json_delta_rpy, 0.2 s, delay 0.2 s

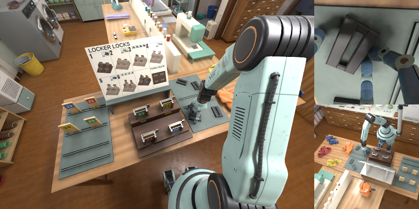R 398 -107 26, 0 0 -100, 95 -30 0, 48, tips 0 -73 147, 10 6 146, -10 6 146. Base. Camera 43 200 715, 55 -8 -83, -14 -99 0

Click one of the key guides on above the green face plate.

{"arm": {"grip": 0.13, "thumb": {"thumb_x": 0.0, "thumb_y": 8.1, "thumb_z": 0.1}, "index": {"index_x": -1.9, "index_y": -0.8, "index_z": -1.4}}}
